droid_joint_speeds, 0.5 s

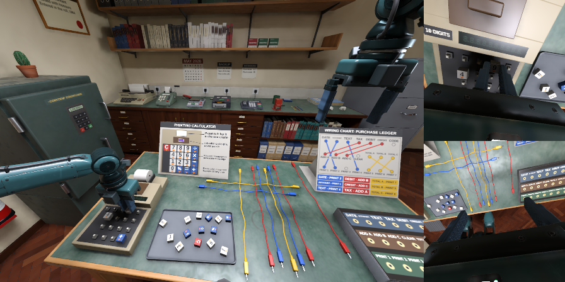R joints 142 43 -121 80 -56 103 -149, 462 -295 1197, 0 0 -100, 0 -100 0, 110. L joints 90 69 -103 112 85 -78 41, 409 322 867, 1 0 -100, -4 -100 0, 19. Torso joints 368. Base. Camera 119 6 1321, 86 6 -51, 7 -100 0

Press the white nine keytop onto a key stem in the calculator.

[0.00, -0.01, 0.00, -0.01, 0.00, 0.00, 0.00, 0.00, -0.03, -0.01, 0.00, -0.02, -0.01, 0.02, 0.00, 0.88, -0.001, 0.000, 0.000, 0.000]
